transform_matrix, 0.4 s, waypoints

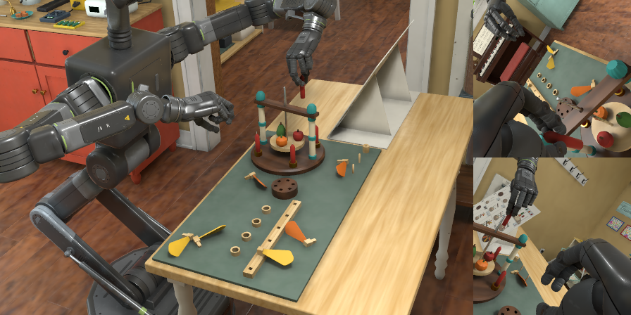R 399 -113 261, 24 46 -85, 55 66 51, 20, tips 15 29 125, 24 64 125, 6 64 125, -10 40 66, -22 39 59. L 483 218 245, 15 -12 -98, 29 95 -7, 6, tips 15 -34 124, 24 -53 126, 6 -55 125, -10 -43 56, -22 -42 51. Base. Camera 1084 -1247 955, -42 74 -52, 89 45 -8
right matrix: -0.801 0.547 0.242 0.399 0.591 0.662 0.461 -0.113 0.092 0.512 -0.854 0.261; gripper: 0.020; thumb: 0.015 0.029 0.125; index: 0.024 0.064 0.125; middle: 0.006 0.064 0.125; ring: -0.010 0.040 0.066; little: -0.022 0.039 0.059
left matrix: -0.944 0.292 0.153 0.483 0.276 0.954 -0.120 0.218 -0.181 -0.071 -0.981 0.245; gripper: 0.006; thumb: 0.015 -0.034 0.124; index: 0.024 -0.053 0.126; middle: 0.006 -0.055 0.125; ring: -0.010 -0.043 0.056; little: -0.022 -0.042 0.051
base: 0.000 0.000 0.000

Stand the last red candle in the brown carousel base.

right thumb: 0.015 0.030 0.125; middle: 0.006 0.065 0.125; little: -0.021 0.039 0.059
left matrix: -0.935 0.330 0.130 0.459 0.317 0.942 -0.112 0.266 -0.159 -0.064 -0.985 0.154; gripper: 0.000; thumb: 0.017 -0.044 0.121; index: 0.023 -0.048 0.124; middle: 0.006 -0.050 0.123; ring: -0.011 -0.042 0.056; little: -0.021 -0.042 0.051
